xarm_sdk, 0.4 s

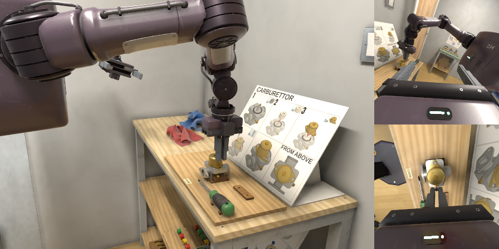R 531 -180 97, 0 0 -100, 96 -27 0, 8. L 391 178 326, -14 -99 -7, -94 11 33, 110. Base. Camera -20 -769 427, 56 78 -28, 81 -58 1
right.set_servo_cartesian([530.8, -180.0, 97.0, -179.9, 0.2, 74.6])
right.set_gripper_position(60)
left.set_servo_cartesian([391.0, 177.9, 326.5, 101.9, -70.4, -19.5])
left.set_gripper_position(850)
base.move(0.0, 0.0, 0.0)

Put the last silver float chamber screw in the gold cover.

right.set_servo_cartesian([530.4, -180.1, 76.2, -180.0, 0.1, 74.6])
right.set_gripper_position(0)
left.set_servo_cartesian([390.9, 177.9, 326.6, 101.9, -70.4, -19.6])
base.move(-0.1, 0.0, 0.0)
